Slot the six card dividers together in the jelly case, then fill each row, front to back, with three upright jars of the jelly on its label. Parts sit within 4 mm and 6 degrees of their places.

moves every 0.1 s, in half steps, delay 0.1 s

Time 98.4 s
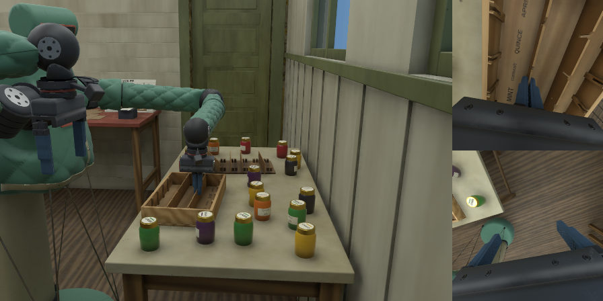C515 R423553433500600500487500401110e299516414 L477619562500600498401501512002e482556689

hold
hold
L499500503503500501516
hold
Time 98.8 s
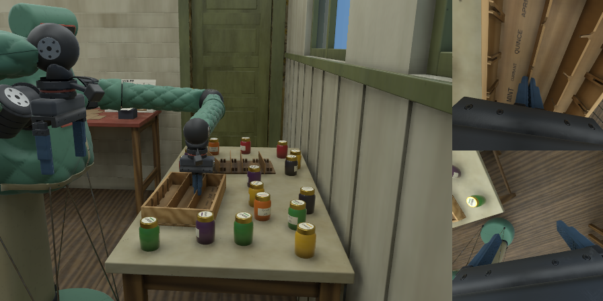C515 R423553433500600500487500401110e299516414 L477619562500600498401500512002e482556689

hold
hold
hold
hold
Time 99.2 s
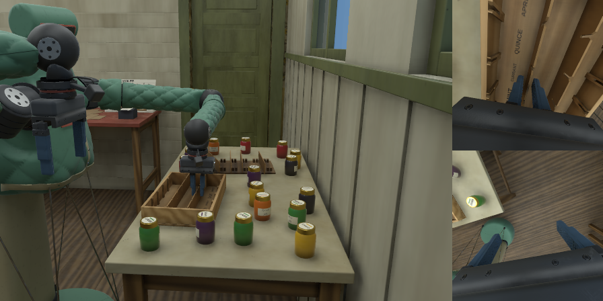C515 R423553433500600500487500401110e299516414 L477620561500600499401500512018e482556688

hold
hold
L496496502
hold
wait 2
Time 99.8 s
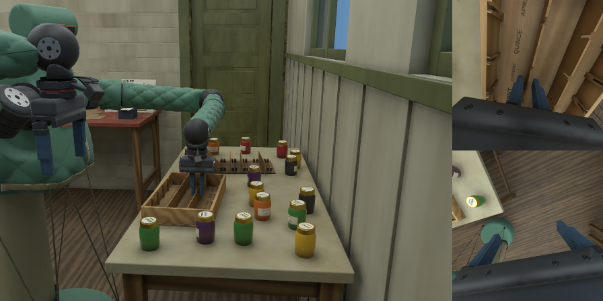C515 R423553433500600500487500401110e299516414 L477619562500600499401500512018e482556688

L499482503
L499466507
L501454528499496498500
L504450553500494500500
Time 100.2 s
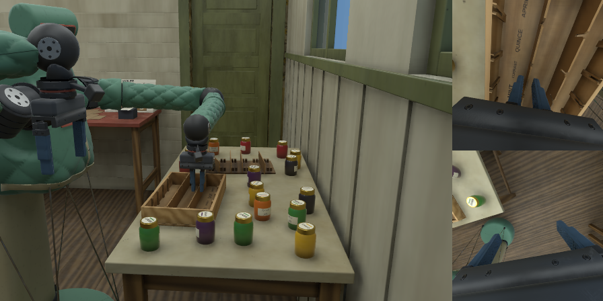C515 R423553433500600500487500401110e299516414 L477614564500600499401500511018e482553691

L508456582500490500500
L511468603500488500500
L512480611500486500500e468486595
L512486611500486500500
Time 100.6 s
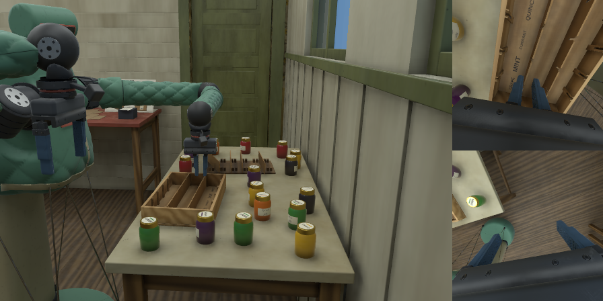C515 R423553433500600500487500401110e299516414 L480607584501600499400501502018e476549711

L512492611501488502500
L512494611503488501504
L512498611502486499500
L513498612500486500500e443496589
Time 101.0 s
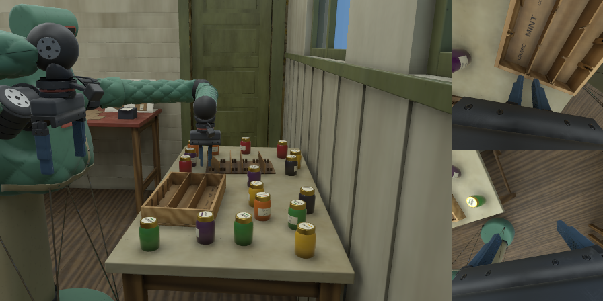C515 R423553433500600500487500401110e299517414 L483606608501600499400501492022e465549733

L511498613500486500500
L512496611500486500500
L513500612500486500500
L513498612500486500500
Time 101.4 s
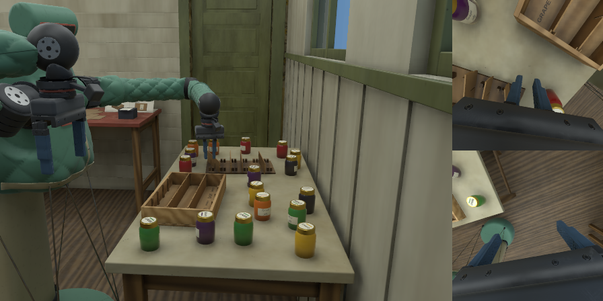C515 R423553433500600500487500401110e299515414 L486606633501600499402500482022e449548754

L512498611503488501500e431496570
Re515518493 L512498611503488501500e430492564
L510498596500488500500e438498552
L507498580500490500500e451500537
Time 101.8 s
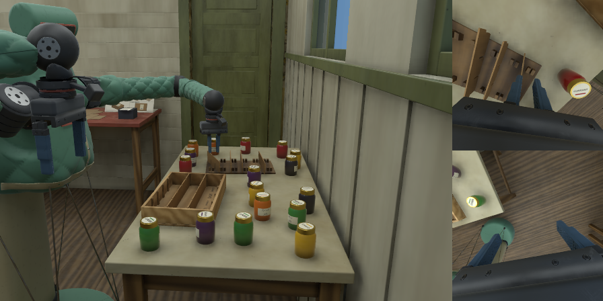C515 R423553433500600500487500401110e299516414 L488606655500600499404500473022e432547769

L505496555500494500500
L502498534500496500500
hold
L500498504
